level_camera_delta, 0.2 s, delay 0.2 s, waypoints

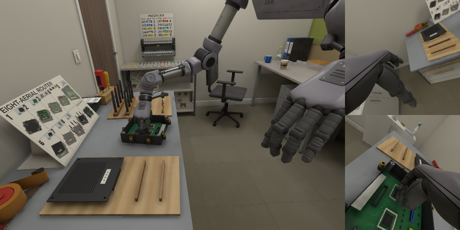R -138 469 734, -2 100 -4, -14 -5 -99, 25, tips 14 28 123, 22 60 123, 5 75 126, -12 43 56, -28 40 51. L 217 194 263, 0 100 0, 95 0 31, 96, tips 15 12 123, 26 -105 124, 5 -106 125, -16 -106 122, -40 -102 103. Base. Camera 1366, -2 47 88, 100 3 0

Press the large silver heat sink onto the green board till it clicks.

R506512503500500500486t503529489i499493497m500476491r500499500l500500500 L500499500500501500500t500500500i500500500m500500500l500500500 B500501500
